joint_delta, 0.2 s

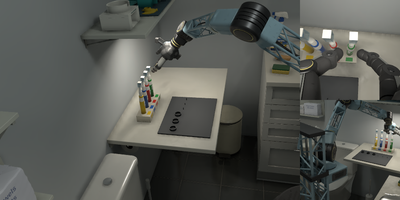R joints -35 50 -58 87 89 48 12, 974 57 1067, 63 23 -74, 36 -93 3, 28, tips 0 -26 176, 30 124 157, 0 25 178, -30 124 157. Torso joints 472. Base. Camera 35 1268 1800, 55 -65 -52, -81 -58 -12

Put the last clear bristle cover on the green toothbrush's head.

R449471473545471486525504t500496500i500500500m500504500r500500500 B500500500
